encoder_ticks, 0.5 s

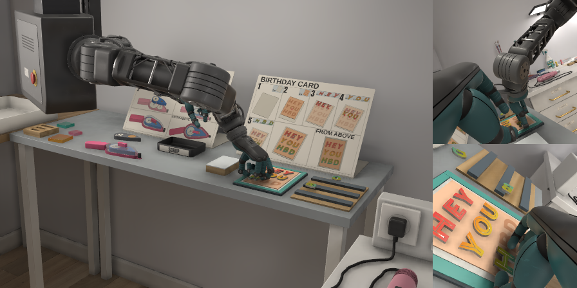R joints 85 67 -112 117 44 -89 127, 464 -386 870, 0 0 -100, 39 -92 0, 22, tips 17 21 107, 17 72 108, 6 44 73, -10 40 65. L joints 81 31 -104 108 18 6 71, 411 -147 1002, -9 -67 -74, -25 73 -64, 12, tips 15 -28 125, 15 -66 126, 6 -44 74, -10 -40 66. Torso joints 354. Base. Camera -424 -1567 1435, 51 81 -30, 85 -53 3
3020,2811,776,3381,2552,1037,3491,22,17,21,107,17,72,108,6,44,73,-10,40,65,2971,2399,863,3280,2256,2118,2853,12,15,-28,125,15,-66,126,6,-44,74,-10,-40,66,354,0,0,2048

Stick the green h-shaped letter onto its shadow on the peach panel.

3027,2815,778,3384,2538,1017,3483,22,16,22,106,16,72,108,7,44,73,-10,40,65,2971,2399,863,3280,2256,2118,2853,12,15,-28,125,15,-66,126,6,-44,75,-10,-40,67,354,0,0,2048
